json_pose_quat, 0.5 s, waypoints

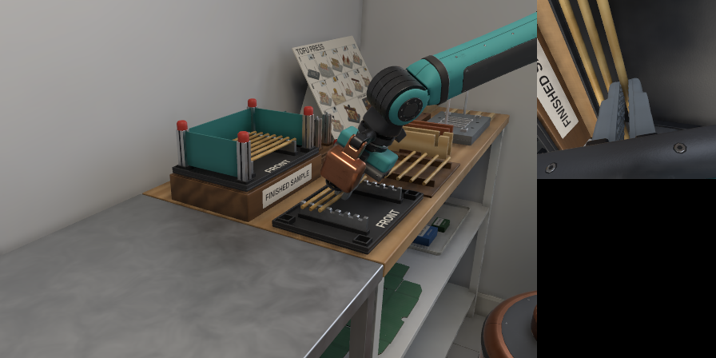R 445 536 50, 41 8 -91, -89 -18 -42, 7. Base. Camera -117 1295 439, 67 -65 -36, -70 -71 -1
{"arm": {"position": [0.445, 0.536, 0.050], "rotation": [0.167, -0.755, 0.619, -0.136], "gripper": 0.007}, "base": [0.000, 0.000, 0.000]}

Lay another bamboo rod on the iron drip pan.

{"arm": {"position": [0.445, 0.536, 0.046], "gripper": 0.022}}
